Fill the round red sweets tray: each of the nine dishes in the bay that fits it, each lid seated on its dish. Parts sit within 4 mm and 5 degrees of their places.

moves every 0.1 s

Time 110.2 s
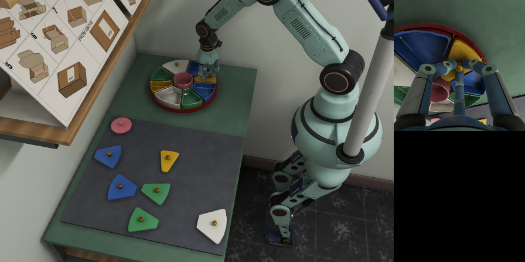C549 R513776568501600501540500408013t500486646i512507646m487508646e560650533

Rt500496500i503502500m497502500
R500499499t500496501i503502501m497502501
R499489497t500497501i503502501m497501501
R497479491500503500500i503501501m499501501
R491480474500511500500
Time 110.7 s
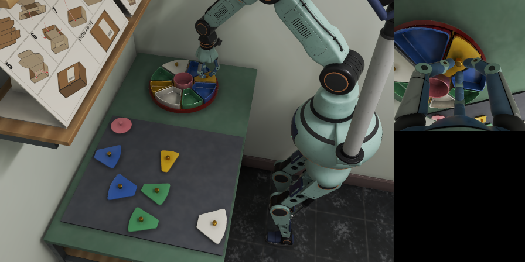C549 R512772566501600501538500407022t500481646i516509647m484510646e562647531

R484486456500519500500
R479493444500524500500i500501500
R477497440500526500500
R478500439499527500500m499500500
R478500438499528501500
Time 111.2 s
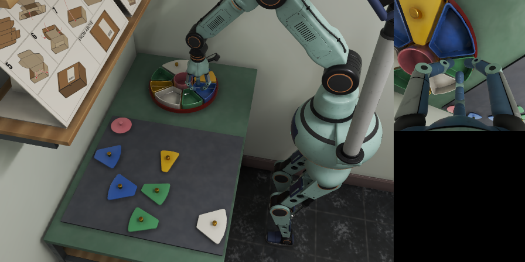C549 R502768537502600501496501400023t500480646i516510647m484510647e558644516

R477501438499528501500
R477502439499528501500
R477504438499528500500
R478505438499527500500
R478505439499528501500
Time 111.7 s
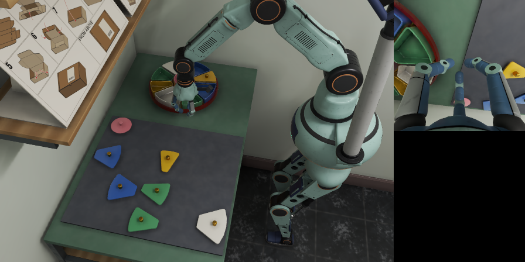C549 R490769504501600501447501415023t500480646i516510647m483510647e552647500

R478506439499528501500
R478507440499527501500
R478508441499526501500
R480508445499525501500
R483508452499522500500
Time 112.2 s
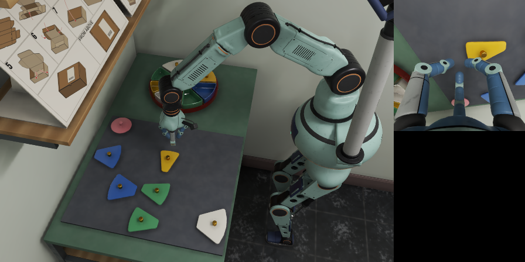C549 R478773472500600501413501451023t500480646i516510647m483510647e546656483

R487508464499516500500
R491508476499509501500
R496505489499504501500
hold
hold
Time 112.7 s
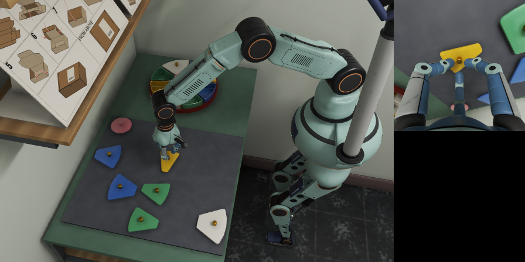C549 R474776460500600500406500466023t500480646i516510647m483510647e543662477

R499508502
R498517502500499500500
R499520501
R500516501
R500509501
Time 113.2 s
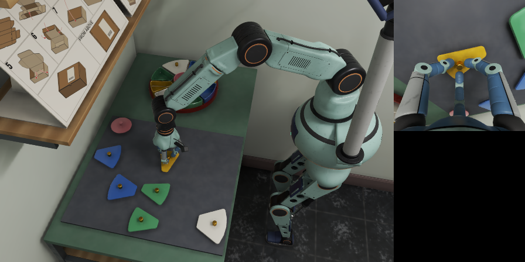C549 R474783461500600500406500465023t500480646i516510647m483510647e541667477

R500504500
hold
hold
Rt500504500i496497500m504498500
hold
Rt500504500i496497500m504498500
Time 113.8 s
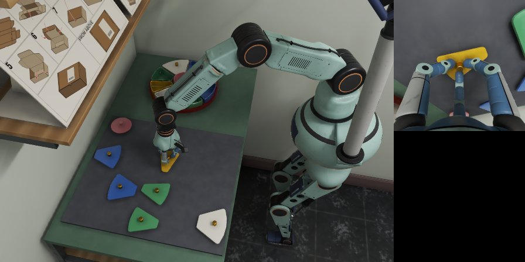C549 R474784461500600500406500465018t500483646i514508647m485509647e540667477

Rt500504500i496498500m504498500
Rt500504500i499500500m504498500
Rt500504500i500501500m502499500
Rt500502499i496498498m504498498
Rt500507496i488493493m510493494
Rt500512493i481489488m517489489
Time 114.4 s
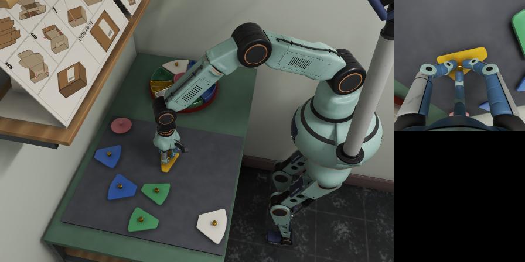C549 R474784461500600500406500465011t500487646i512507646m488507646e540667477

Rt500513492i480489487m518489488
Rt500513493i481489488
hold
Ri481490489
hold
R500494502
R500483504500499500500
R498476516500492500500
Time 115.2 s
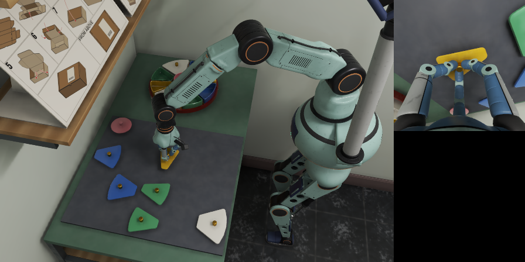C549 R474780462500600500407500463009t500488646i511506646m489506646e541665478

R496479534500480500500
R493484549500471500500
R491488557500466500500
R491491560500463500500
R492492562501461500500
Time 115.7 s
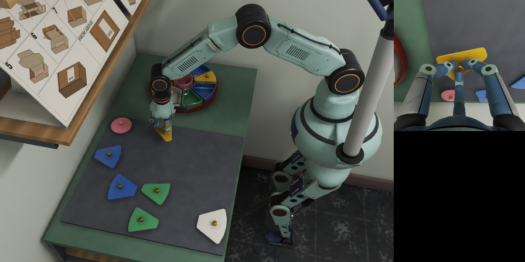C549 R470772488500600499438499422009t500488646i511506646m489506646e542661492

R492494562501461500500
R492495562501461500500
R491496563501461500500
R491496562501461501500
R492498563501461501500m518491489
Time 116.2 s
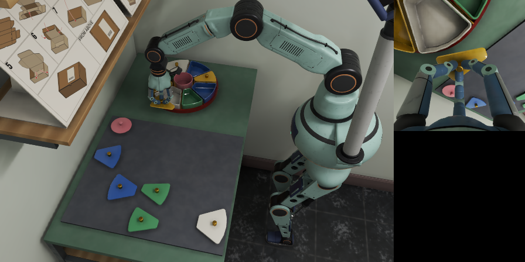C549 R465770525500600499514499401009t500488646i511506646m489506646e541666509

R492499562501462500500
R492501558501464500500
R493502553501467501500
R494503542501474501500
R496505529501483500500
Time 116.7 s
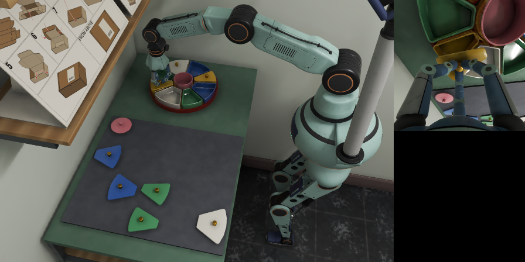C549 R461770551500600500563499422009t500488646i511506646m489506646e539681523

R498505517500491500500
R499502507
hold
hold
R500500499501500500500
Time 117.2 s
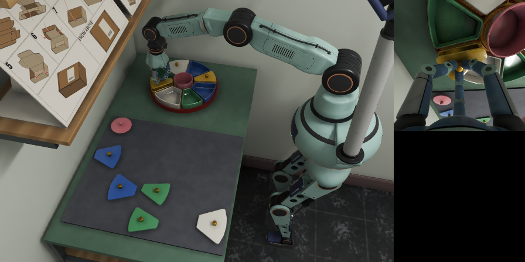C549 R460771555501600500569499428009t500488646i511506646m489506646e538685526

hold
hold
R499503501500499500500
R499507503500498500500
R499509502
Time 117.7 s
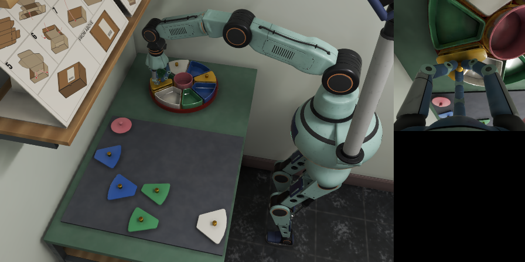C549 R460773556501600500570500429009t500488646i511506646m489506646e538686526

R499509501
R500508500
R500507500
R500504500
hold
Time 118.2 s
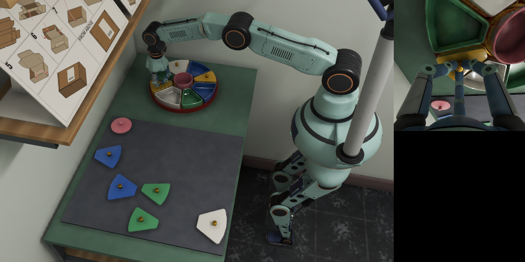C549 R460776556501600500570500429011t500487646i512506646m488507646e537689526

hold
Rt500507497i490495495m510496495
R500500500t500501500i499500500m501500500
Rt500498500i502501500m498501500
Rt500496500i504502500m497502500
Rm497502499
hold
R500498500t500498500i502501500
R500488497
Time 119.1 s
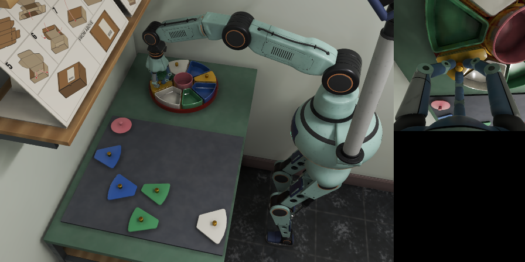C549 R460776556501600500570500429019t500483646i515508646m485509645e537689526

R500478490500501500500i501501500m499500501
R501479471500506499500t500499500
R502487452499512499500t500499501m499501501
R502492439499515499500t500499501i501501501
R502496434498516498500
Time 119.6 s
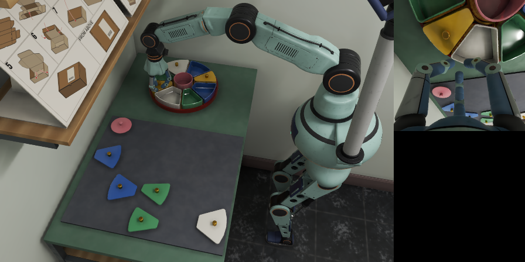C549 R461768537501600500559499419022t500481647i516509646m484509646e539675516

R502499433498516498500t500499500
R502499435499516498500
R503499435499516498500
R503501434498516498500
R502502435498516498500
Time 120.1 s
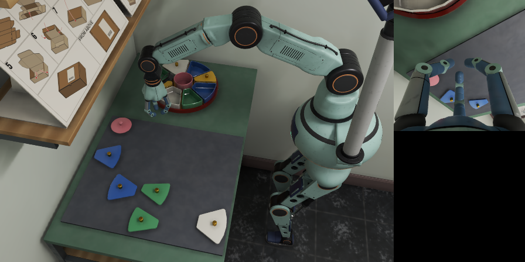C549 R463768501504600497532496405023t500480647i517510647m483510646e539668499

R502502434498516498500
R502503434498516498500
R503504435499516498500
R503505435499516498500
R503507433499516498500
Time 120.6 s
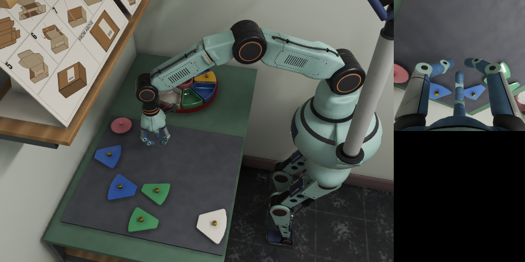C549 R464770466506600494502494400023t500480647i517510647m483510646e538670482

R502507434499516498500
R502507436499516497500
R502507440499515497500
R502508447499513498500
R502509459499510499500
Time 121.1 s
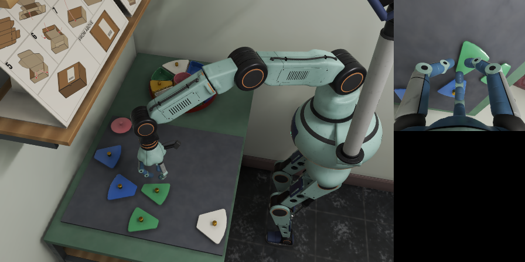C549 R466773432509599492473495404023t500480647i517510647m483510646e538682465

R501509472499506500500
R500505487
hold
R500500500499500500500
hold
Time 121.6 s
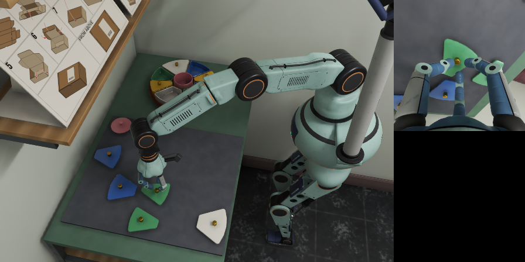C549 R466776425508599491468494405023t500480647i517510647m483510646e538687462

R500501501
R498508502
R497517502
R498521501500501500500
R499518500
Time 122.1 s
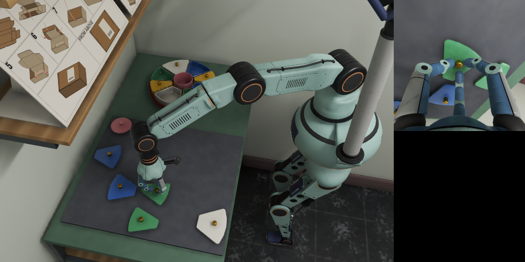C549 R466782425508599491468494406023t500480647i517510647m483510646e537691462

R500510500
hold
hold
Rt500504500i495497499m504497500
hold
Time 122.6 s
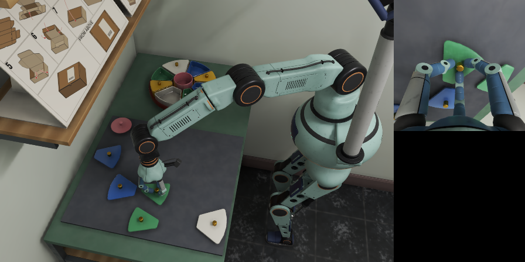C549 R466784425508599491467494406021t500482646i516509647m484510646e537693462

Ri495497500
Rt500504500i498499500m504498500
Ri501500500m504498500
Rt500504500m499500500
Rt500503498i491495496m506496497
Rt500508495i483491491m513492492
Rt500512493i478488487m519489488
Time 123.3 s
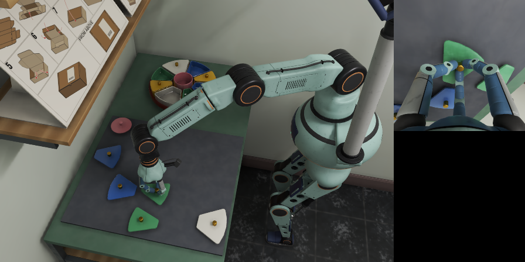C549 R466784425508599491467494406011t500488646i513507646m488507646e537693462

Ri480489488
Ri481490488
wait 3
R501495501
R501484504
R499477516500507500500t500510495i483492491m515492491
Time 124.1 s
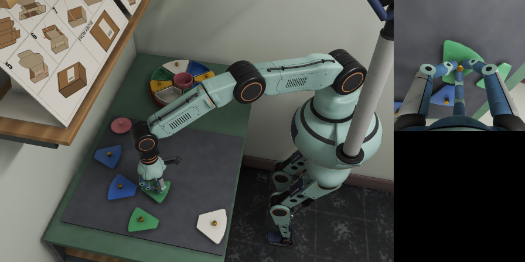C549 R466780427508599491466494406010t500488645i512506646m489506646e537690462

R499478534500519500500t500508496i486494493m512494493
R500483548500529499500t500509495i484493491m514493492
R500487558500536499500t500511494i482491489m516492490
R499490561500539500500t500512493i481490488m518491489
R499491561500539500500
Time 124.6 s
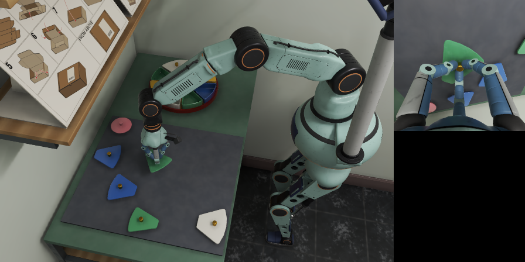C549 R465772455501599487418493443010t500488645i512507646m489506646e539671477

R500492563500540499500t500512494
R500493562500539499500
R499493562500540500500
R499493562501540500500
R499494562501539499500
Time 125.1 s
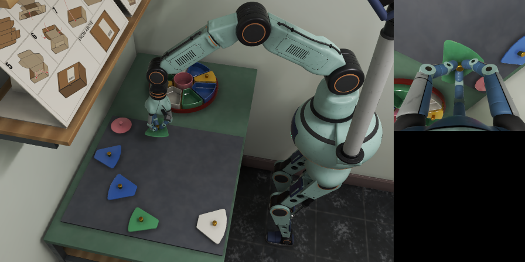C549 R464768489492599490401494515010t500488645i512507646m489506646e542661494

R499495562500539499500
R499496562500540500500
R500497562501540500500
R500497562501540500500
R499498563500541500500
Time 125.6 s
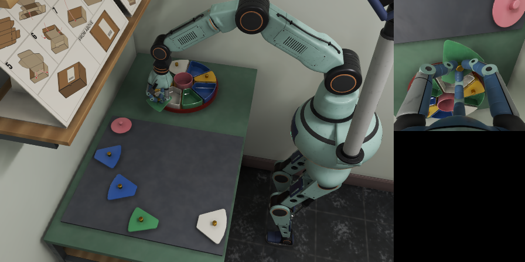C549 R463767520488599497433494574010t500488645i512507646m489506646e544660508

R499498562500540500500
R499499562501540500500
R499500561501539500500
R498501559500539500500
R498503556500536500500
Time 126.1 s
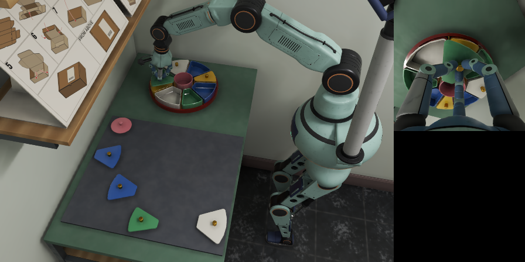C549 R462767557490599506508495600010t500488645i512507646m489506646e543669523

R499506551501533500500
R499509539501525500500
R500512525501514500500
R500511514501506500500
hold
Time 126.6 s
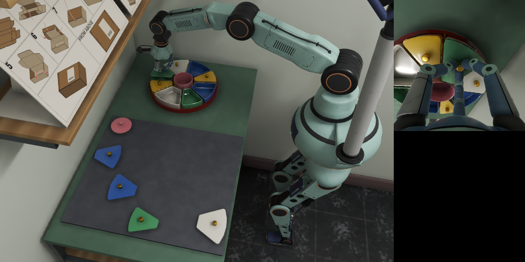C549 R462772573493599510539494592010t500488645i512507646m489506646e541683531

R500501500500500501500
R500500499
Ri481491489m519492489
R499502500500499499500
R499507499501498497500
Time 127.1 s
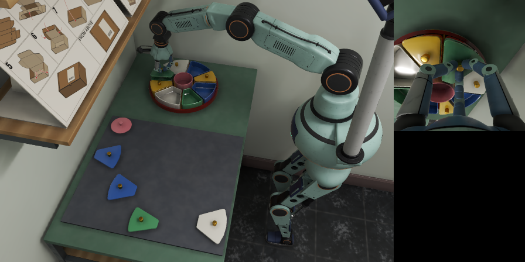C549 R462772573494599510538493592010t500488645i512507646m489506646e541683531

R499511499501498497500
R500512499
R500509500
R500504501
hold
hold
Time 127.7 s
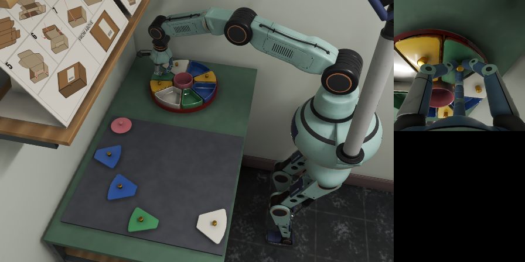C549 R462776572496599510536492593010t500488645i512507646m489506646e540688531

Rt500506497i490495495m510496495
R500501500t500499500i499500500m501500500
Rt500498500i502501500m498501500
Rt500496500i503502500m496502500
Rm497502500
hold
R500499500t500497501
R498489498499502500500m498501501
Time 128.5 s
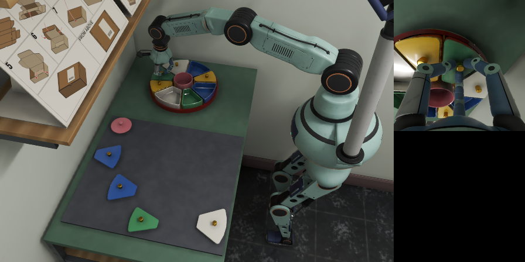C549 R462776572496599510537492593017t500484645i515509647m486508646e540688531

R493478495498507502500
R483477486496520507500i501501500
R472484476493534512500t500499501m499501500
R466491471489542514500t500498501m499501500
R464494469486544515500m499501500
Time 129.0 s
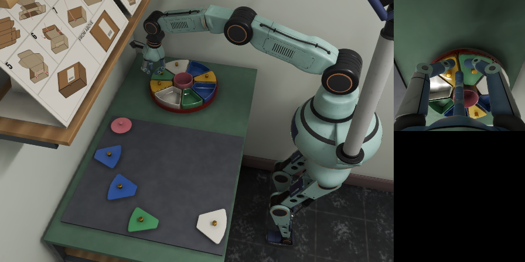C549 R450767563484599504574509567021t500482646i516510647m484509646e539686528

R465497470485542514500
R468499473485537511500
R475502480488528508500
R484504487492518506500
R492504493496509503500
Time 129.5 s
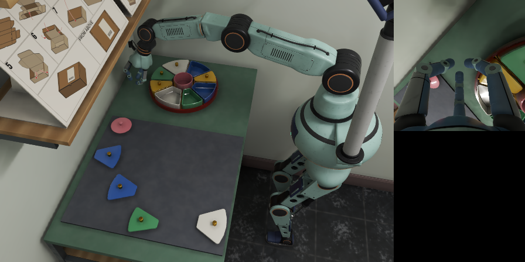C549 R435767550467594497594533509022t500481647i516510647m484510646e536690524

hold
hold
hold
B500501500
B500505500
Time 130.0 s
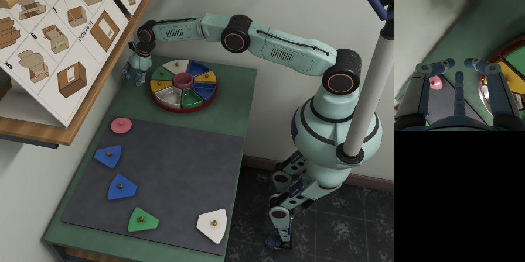C549 R435768549466594497594534507022t500481647i516510647m484510646e536690523

B500511500
B500517500
B500522499
B500527499
B500530500
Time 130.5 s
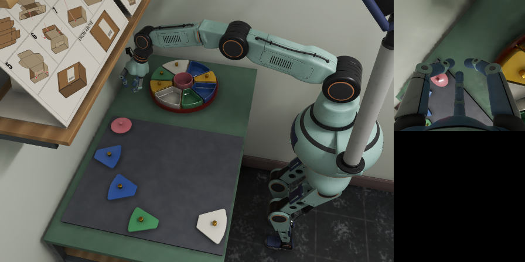C549 R432768539466594497594534507022t500481647i516510647m484510646e534690514

B500532500
B500534499
B501536499
B501536499
B500535499
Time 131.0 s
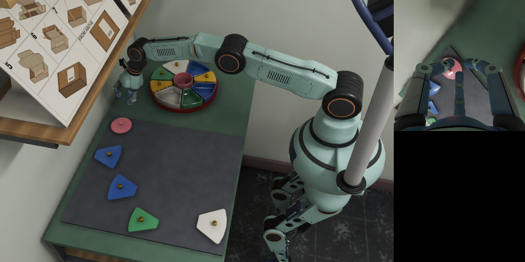C549 R428768520466594498594534506022t500481647i516510647m484510646e530690496

B500533500
B500531500
B500526499
B500523499
B500518500
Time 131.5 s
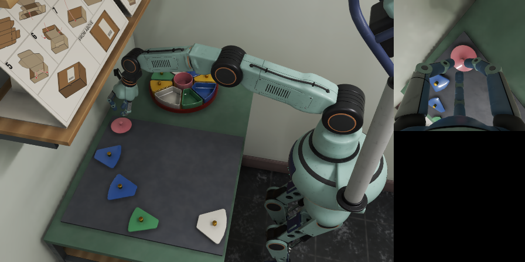C549 R425768506466594498594534506022t500481647i516510647m484510646e527690481

B500512500
B500507500
hold
hold
hold
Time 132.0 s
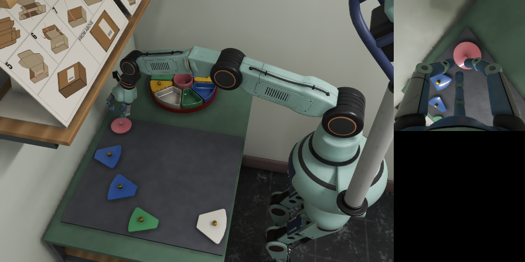C549 R425768504466594498594534506022t500481647i516510647m484510646e526690477

hold
hold
R499507499
R498514499
R499520500
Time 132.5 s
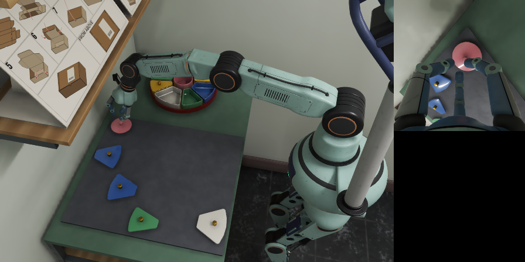C549 R424772503466594498594534506022t500481647i516510647m484510646e526693477

R500523500
R500524500
R500523500
R499518500
R499513501
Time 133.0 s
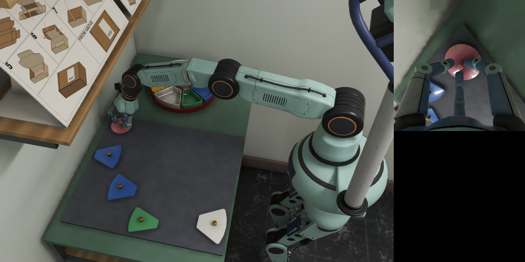C549 R424783503466594497594534506022t500481647i516509646m484510646e525701477

R500507500
Ri501501501m499501501
R500504500
Ri502502501
Rt500505500i497500501m503500501
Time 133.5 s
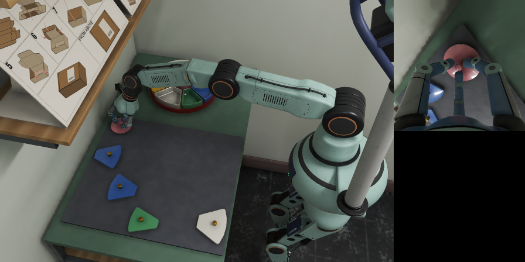C549 R424783504466594498594534506021t500481647i516508646m484508646e525701477

Ri497499501
R499505500t500505500m504499501
R499505500t500505500i496499500m504499500
Rt500500499i496499501m504499501
Rt500499499i496499500m500502500
Rt500505498i496499498m504499498
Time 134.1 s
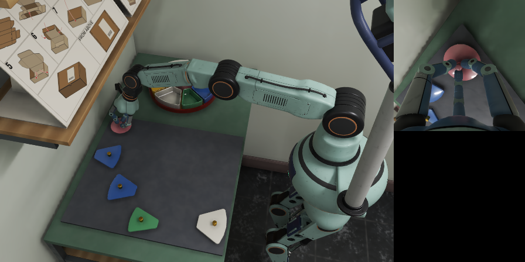C549 R424783504466594498594534506013t500485646i512505647m487505646e525702477

Rt500512496i490496494m511496494
Rt500517493i484493490m518492490
Rt500516492i483491489m519491489
Rm518490489
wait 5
R501502500
R503492502
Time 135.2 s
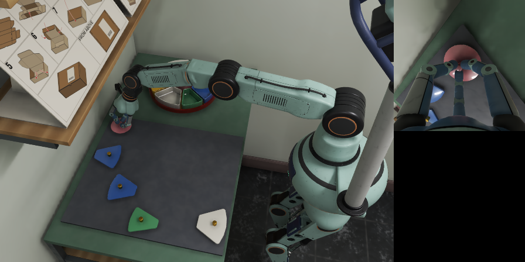C549 R424783504465594498594535506009t500488646i511505645m488506645e525702477

R507481506
R519474518
R533476530
R542480539500501500500
R546485543
